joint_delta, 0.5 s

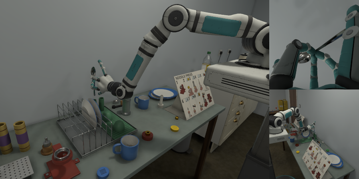R joints -39 75 81 -148 71 77, 736 390 247, 99 16 3, -16 99 0, 3, tips 0 -8 133, 105 -34 136, 7 7 133, -6 8 133, -105 -34 136. Torso joints 873. Base. Camera -98 817 552, 69 -63 -37, -65 -75 6

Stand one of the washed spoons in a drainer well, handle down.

R503539468491506519497t500502499i500500500m497498497r503497497l501500500 B500500500
